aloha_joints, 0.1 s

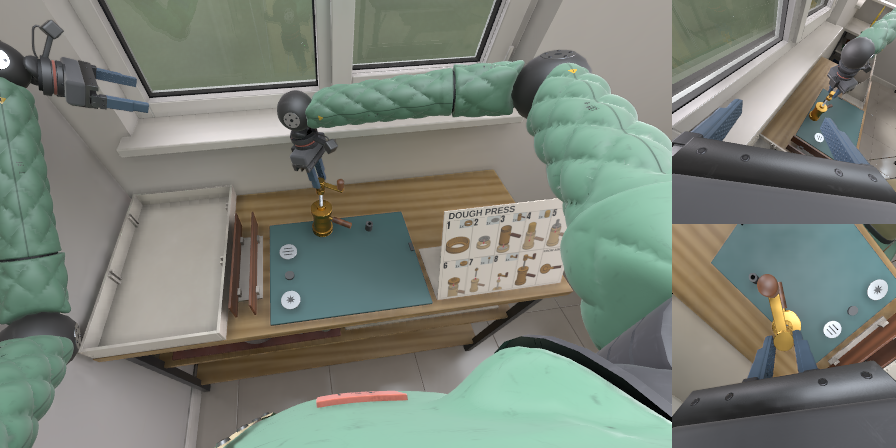R joints 81 35 -99 100 -97 90 -164, 735 -126 246, -15 -18 -97, -77 64 0, 26. L joints 38 24 -4 97 -101 93 -43, 867 254 484, 28 -81 -51, -95 -31 -2, 110. Torso joints 920. Camera 139 -18 850, 58 -15 -80, -25 -97 0
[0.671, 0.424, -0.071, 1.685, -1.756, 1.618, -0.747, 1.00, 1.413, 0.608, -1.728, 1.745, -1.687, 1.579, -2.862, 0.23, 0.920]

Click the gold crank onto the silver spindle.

[0.671, 0.424, -0.071, 1.685, -1.756, 1.617, -0.748, 1.00, 1.408, 0.606, -1.730, 1.740, -1.690, 1.576, -2.863, 0.00, 0.920]
